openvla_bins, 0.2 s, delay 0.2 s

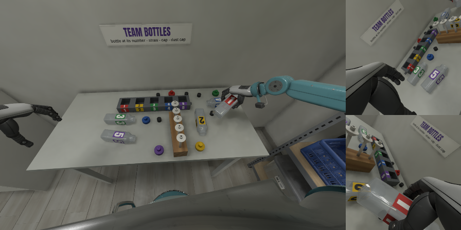R 300 -65 620, -6 53 84, -67 -65 36, 50, tips 15 14 124, 21 79 125, 4 80 125. L -428 49 381, 0 62 79, -26 76 -60, 85, tips 15 3 124, 21 -97 125, 4 -97 125. Base. Camera 622, 0 -62 -78

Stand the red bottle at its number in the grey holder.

128 128 128 128 128 128 94 128 128 128 128 128 128 128 128 128 128 128 128 128 128 128 224 128 128 128 128 128 128 128 128 128 164 147 138
